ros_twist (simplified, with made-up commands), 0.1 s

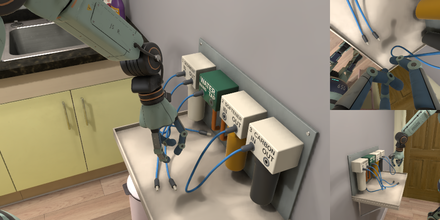R 428 108 996, 17 -25 -95, 47 -83 30, 31, tips 0 28 102, 18 11 146, -19 11 146. Camera 270 -487 1564, 20 79 -58, 97 -26 -2

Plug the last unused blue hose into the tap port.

twist: {linear: {x: -0.049, y: 0.044, z: -0.062}, angular: {x: -0.07, y: 0.04, z: -0.68}}
gripper: {position: 0.031}
thumb: {thumb_x: 0.000, thumb_y: 0.000, thumb_z: 0.000}
index: {index_x: 0.000, index_y: 0.000, index_z: 0.000}
middle: {middle_x: 0.000, middle_y: 0.000, middle_z: 0.000}
